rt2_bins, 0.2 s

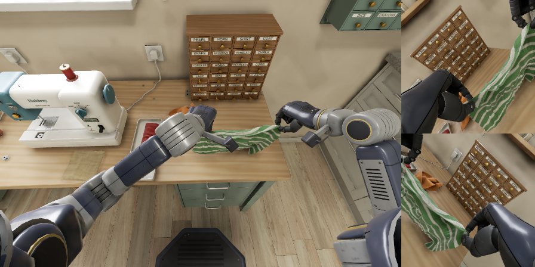R 453 -260 442, 19 9 -98, 89 41 21, 0, tips 16 41 122, 17 54 123, 7 45 63, -10 43 56, -22 42 51. L 439 -24 441, 20 -7 -98, -92 34 -21, 0, tips 16 -41 123, 16 -56 124, 6 -45 63, -10 -43 56, -22 -42 51. Base. Head 0 55. Camera 105 -1 904, 57 0 -82, 0 -100 0

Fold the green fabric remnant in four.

0 130 127 145 131 123 128 255 128 128 128 128 128 128 128 128 128 128 128 128 128 128 128 133 129 145 125 120 128 255 128 128 128 128 128 128 128 128 128 128 128 128 128 128 128 128 128 128 128 128
